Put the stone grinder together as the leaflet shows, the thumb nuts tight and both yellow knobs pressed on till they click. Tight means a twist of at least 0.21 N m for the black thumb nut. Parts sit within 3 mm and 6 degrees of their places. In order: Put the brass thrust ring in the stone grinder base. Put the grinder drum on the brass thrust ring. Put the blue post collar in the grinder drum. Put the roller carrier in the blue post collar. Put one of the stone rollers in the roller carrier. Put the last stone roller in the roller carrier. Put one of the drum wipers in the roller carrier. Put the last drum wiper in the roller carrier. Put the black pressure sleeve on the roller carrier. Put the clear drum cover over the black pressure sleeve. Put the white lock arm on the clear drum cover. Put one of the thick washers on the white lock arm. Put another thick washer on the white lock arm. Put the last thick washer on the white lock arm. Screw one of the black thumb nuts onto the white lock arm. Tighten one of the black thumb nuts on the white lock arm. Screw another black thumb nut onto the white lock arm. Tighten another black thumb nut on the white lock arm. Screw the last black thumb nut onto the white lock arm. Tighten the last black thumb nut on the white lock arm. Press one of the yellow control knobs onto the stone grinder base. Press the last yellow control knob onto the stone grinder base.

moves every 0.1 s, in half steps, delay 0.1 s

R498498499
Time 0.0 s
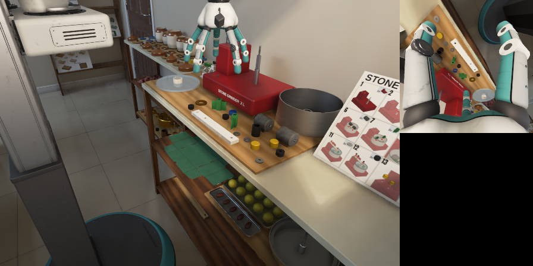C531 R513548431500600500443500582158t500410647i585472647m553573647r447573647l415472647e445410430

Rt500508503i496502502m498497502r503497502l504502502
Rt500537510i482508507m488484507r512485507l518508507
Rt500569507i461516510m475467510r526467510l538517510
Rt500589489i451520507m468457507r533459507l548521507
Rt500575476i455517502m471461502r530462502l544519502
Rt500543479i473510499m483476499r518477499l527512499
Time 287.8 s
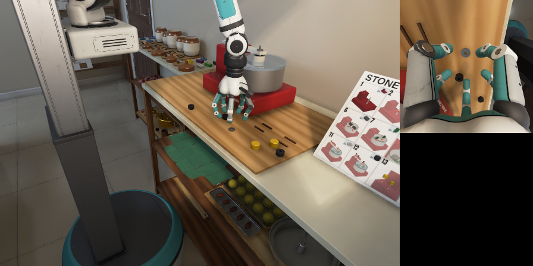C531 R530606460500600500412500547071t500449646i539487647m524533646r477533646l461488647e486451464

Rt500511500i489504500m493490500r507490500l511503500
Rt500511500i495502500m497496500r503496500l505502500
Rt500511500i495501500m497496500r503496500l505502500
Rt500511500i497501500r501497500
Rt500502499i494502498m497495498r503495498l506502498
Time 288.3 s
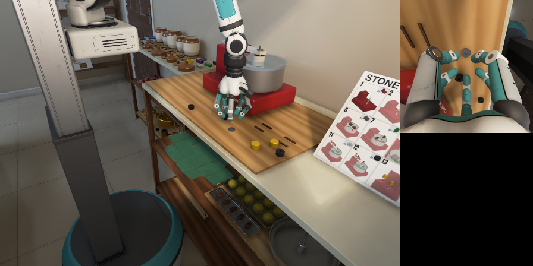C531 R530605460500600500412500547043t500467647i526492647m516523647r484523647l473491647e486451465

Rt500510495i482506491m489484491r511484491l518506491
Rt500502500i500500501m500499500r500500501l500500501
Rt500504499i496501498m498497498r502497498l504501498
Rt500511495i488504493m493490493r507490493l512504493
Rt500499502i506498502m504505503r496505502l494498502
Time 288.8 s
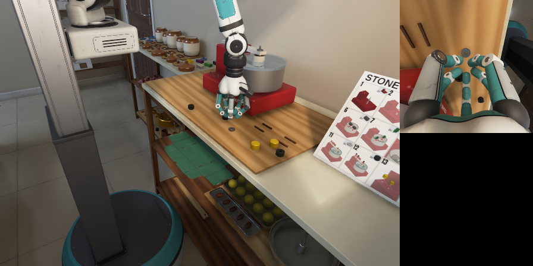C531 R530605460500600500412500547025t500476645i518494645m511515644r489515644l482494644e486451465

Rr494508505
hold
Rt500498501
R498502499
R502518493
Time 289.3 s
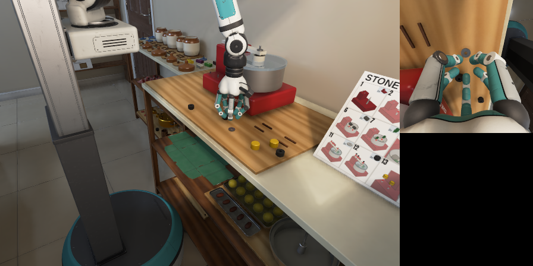C531 R530605460500600500412500547033t500475647i523492646m514519647r486519647l477492646e486451464

R506534486502498499500
R507544488
R502546493500500500500
R499536498
R498522499
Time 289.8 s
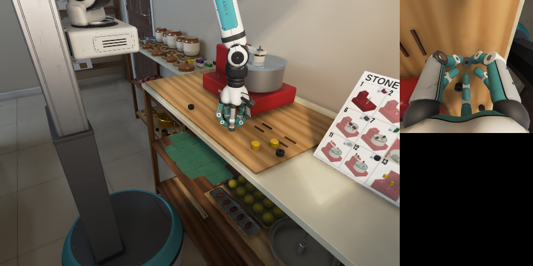C531 R531615458500600500411500546033t500475647i524492646m515520647r485520647l476492646e491459462

R498510499
hold
hold
Rt500503500i497501500m498497500r502497500l503501500
Rt500507500i494502500m496494500r504494500l506502500
Rt500510500i491503500m494492500r505494500l509503500
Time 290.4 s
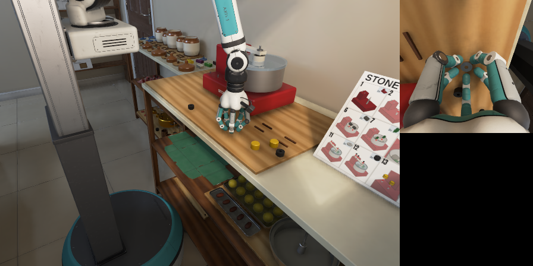C531 R531618458500600500411500546032t500476647i523492646m514519647r486519647l477492646e492461462

Rt500505500i495502500m497496500l505502500
Rt500504500i495502500m497496500r503496500l505502500
Rt500504498i495502497m496495497r504495497l505502497
Rt500506497i493502496m495493496r505493496l507502496
Rr504494495
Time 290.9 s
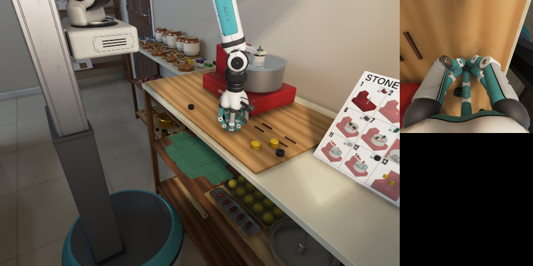C531 R531617458500600500411500546016t500484647i515495647m510513647r490514647l485495647e492461462

Rt500505498i494502497m495494496r505494496l506502497
Rt500504498i492503496m495493496r505493496l508502496
R498502501t500505497i491503495m494492494r506492495l509503495
Rt500506497i490503494m493491494r507491494l510503494
Ri489504493m493490493r508490493l511504493
R498492501t500507496i488504493m492489492r508489492l512504493
R498472501500498500500t500508495i487504492m491488491r509488491l513504492
R497452505500494500500t500509495i486505491m491487491r510487491l514505491
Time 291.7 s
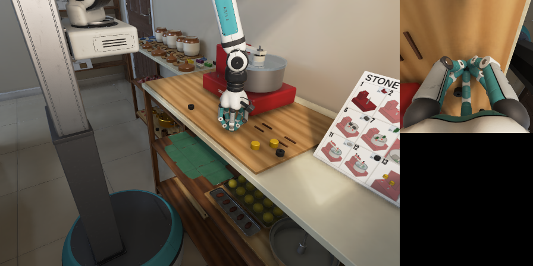C531 R531617458500600500411500546011t500488645i514495645m508511646r491512646l486496645e492460462

R496438514500490500500t500510494i485505490m490486490r510486490l516505490
R496436522500490500500t500511494i483506490m489485489r511485489
R496438530500490500500t500512493i482506489m489485488r512485488l518506489
R495440541501488502500i481506488m488484487r512484487l519506488
R493438550501486502500t500513491i480507486m487483486r513483486l520507486
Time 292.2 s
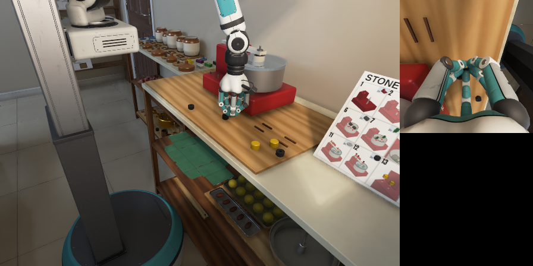C531 R531602462500600500408500539011t500488645i513495646m508511646r491511646l486495646e485449466

R493436562500486500500t500513492i481506487m488483487r513484487l519507487
R493436573502484499500t500512493i482506488m488484488l518506488
R492438581502484499500r512484488
R491442586500484500500m489485488r512485488
R490446590501484502500t500511493i483506489l517506489
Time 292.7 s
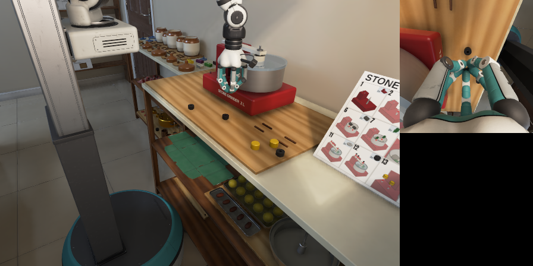C531 R529586480500600500403500526011t500488645i513495646m508511646r491511646l486495646e474437476

R493448591501486502500i484506489m490486489r511486489
R493452593502486499500l516506489
R492456596502484499500t500510494i484505490l516506490
R490458596501486502500
R490458596501486502500
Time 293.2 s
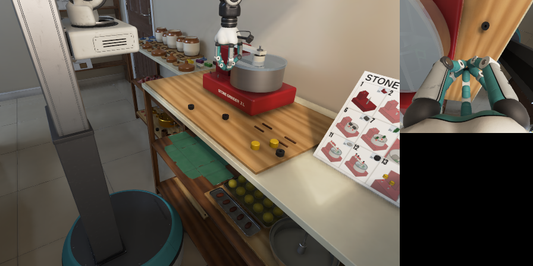C531 R527572505500600500401500512011t500488645i513495646m508511646r491511646l486495646e464432486

R492458596502486499500
R494460595502486499500
R494462595502486501500
R494462597502486501500
R496462597500486500500
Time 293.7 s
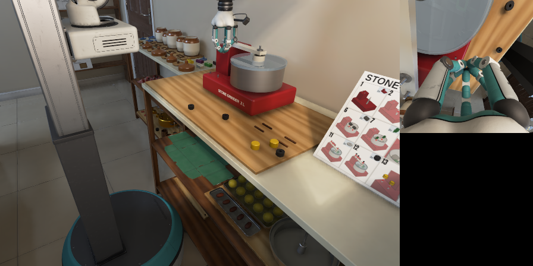C531 R525562532500600500400500499011t500487645i513495646m508511646r491511646l486495646e459431495

R496462597500484500500
R498464596502484499500
R503466591502486499500
R506472579502488501500
R510478566502490501500
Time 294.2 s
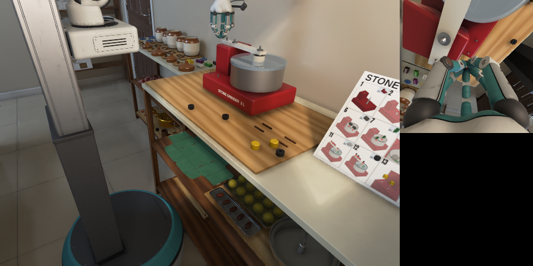C531 R524552558500600499401500485011t500487645i513495646m508511646r491511646l486495646e458434505

R518490549500490500500
R531502535500492500500
R532508524502494499500
R527510513502496499500
R514506504502496499500
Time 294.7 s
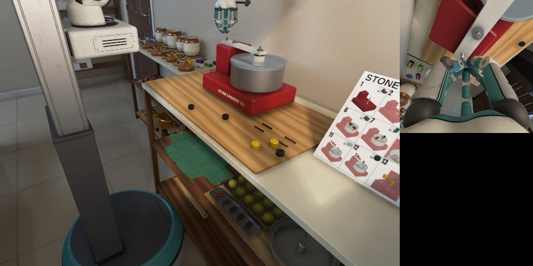C531 R530551572499600500403499477011t500487645i513495646m508511646r491511646l486495646e462441513

R504502501
hold
R499498496
hold
hold
hold
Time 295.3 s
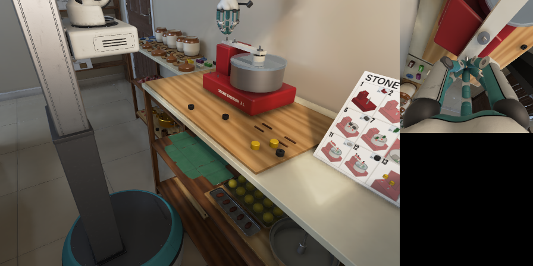C531 R532552573500600500403500475011t500487645i513495646m508511646r491511646l486495646e464443513

hold
hold
hold
R500496494
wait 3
R501508496
R500516494
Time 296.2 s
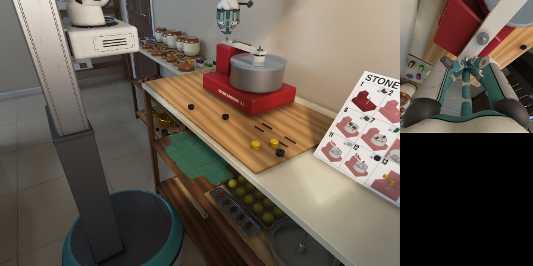C531 R532552573500600500403500475011t500487645i513495646m508511646r491511646l486495646e464442513

R500520494
R499520496
R499524496
R499522496
hold
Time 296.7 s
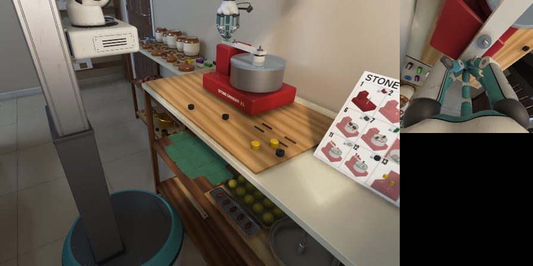C531 R532558573500600500403500475011t500487645i513495646m508511646r491511646l486495646e465444514

R499502496
hold
hold
Ri485505490m490487490r511487490l515506490
Rt500506496i490504493m494491493r508491493l511504493
Rt500498499i499501498m500500498r502499498l501501498
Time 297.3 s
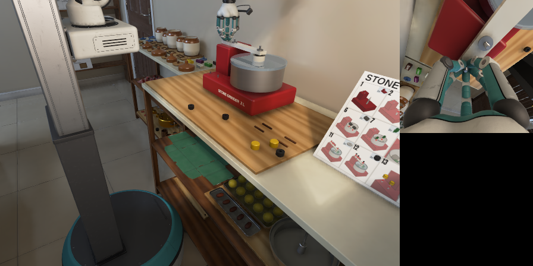C531 R532559573500600500403500475011t500487645i513495646m508511646r491511646l486495646e466445515

Rt500492501i506498501m504505501r497505501l495499501
Rt500491502i507498501m505507501r497506501l493499501
Ri507498502r496506502l493498502
Rt500498501i503499501m502503501r498503501
Rl499500500
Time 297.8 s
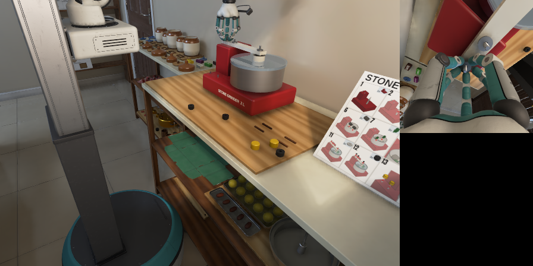C531 R532559572500600500403500475026t500479647i520493646m512517646r488517647l480494647e466445515

hold
hold
R501478496500504500500t500497500i503499500m502502500r498503500l497499500
R500460494500508500500t500493500i506498500m504505500r496505500l494498500
R503454487500512500500t500493500i507498500m504506500r496506500l493497500
R502458477500514500500l495498500
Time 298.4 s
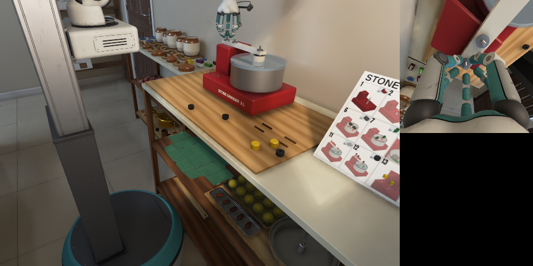C531 R533554572500600500402500479035t500474647i524492647m515520647r485520647l476493646e465443514

R505464467500518500500
R508470456500522500500
R510478445500524500500
R514484438500524500500
R513492430500526500500
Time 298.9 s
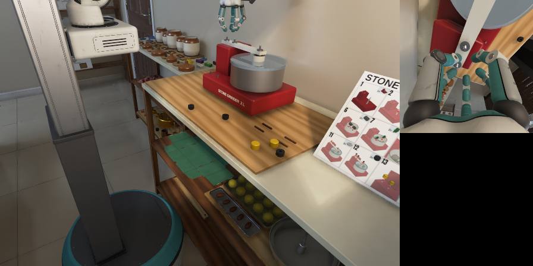C531 R535547561500600500400500498042t500471647i528491647m517524647r483523647l472491646e462438507

R515500421500526500500
R518508410500528500500
R520514401498530501500
R521520397498530501500
R523524396500530500500
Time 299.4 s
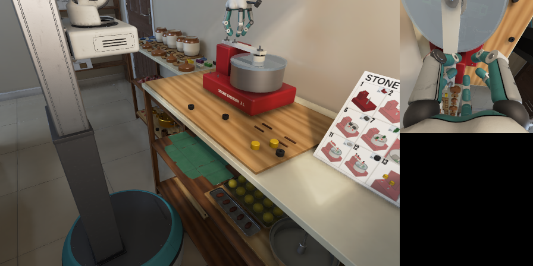C531 R540549539500600500403500524042t500471647i528491647m517524647r483523647l472491646e463434498

R523528396500530500500
R521530397500528500500
R519532399498526501500
R519532399498526499500
R519534399499526498500
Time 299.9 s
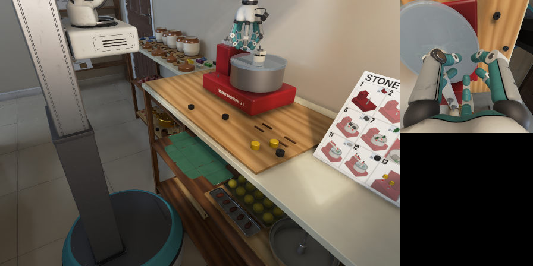C531 R547557511499600500413499549042t500471647i528491647m517524647r483523647l472491646e467434488

R519536399500526500500
R520536401498526501500
R520538401498526499500
R520538403499524498500
R518538403500524500500
